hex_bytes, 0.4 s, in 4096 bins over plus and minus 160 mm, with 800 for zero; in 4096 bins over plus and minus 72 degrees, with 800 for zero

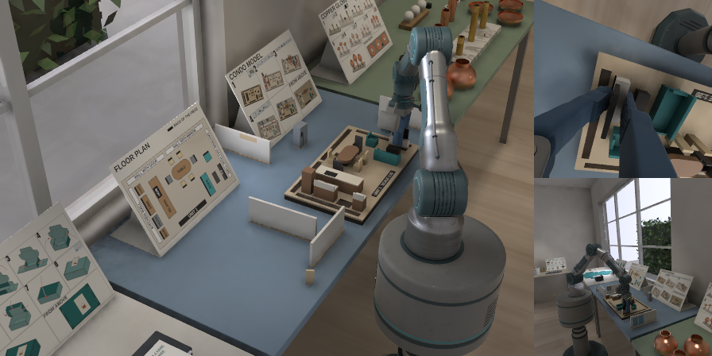R 434 1410 2179, -2 100 -9, -50 -8 -86, 19. Base. Camera 1463, 0 58 81, 100 1 0

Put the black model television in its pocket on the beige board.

7F67ED85A800800800DB2800800800
